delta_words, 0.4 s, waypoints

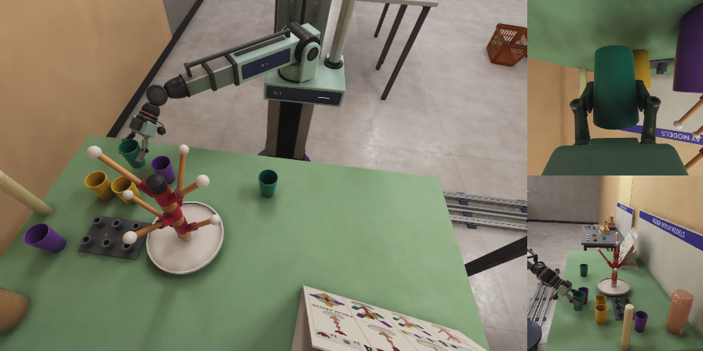R -452 720 588, -40 55 -73, 89 3 -46, 61. Base. Camera 815, 2 82 58, 100 -2 0

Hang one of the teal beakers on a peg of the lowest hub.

R right 5 up 67 near 38 tipaway 14 ccw 2 tipleft 22 close 1 B500500500
